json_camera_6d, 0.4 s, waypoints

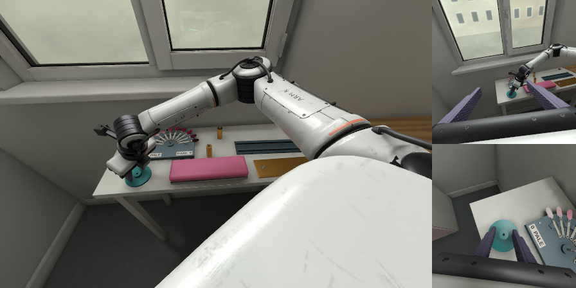R -293 102 525, -40 50 77, 44 -63 64, 46. L -347 97 48, 5 -44 90, 100 2 -4, 128. Base. Head -40 45. Camera 469, 0 -71 -71
{"right": {"position": [-0.293, 0.102, 0.525], "rotation": [-0.808, -0.588, -0.034, 0.435, -0.635, 0.639], "gripper": 0.046}, "left": {"position": [-0.347, 0.097, 0.048], "rotation": [-0.003, -0.900, -0.436, 0.999, 0.017, -0.042], "gripper": 0.128}, "base": [0.000, 0.000, 0.000], "head": [-0.691, 0.783]}

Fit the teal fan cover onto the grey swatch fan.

{"right": {"position": [-0.293, 0.104, 0.528], "rotation": [-0.810, -0.585, -0.036, 0.431, -0.636, 0.640], "gripper": 0.046}, "left": {"position": [-0.347, 0.097, 0.048], "rotation": [-0.003, -0.900, -0.436, 0.999, 0.017, -0.042], "gripper": 0.128}, "base": [0.000, 0.000, 0.000], "head": [-0.689, 0.782]}
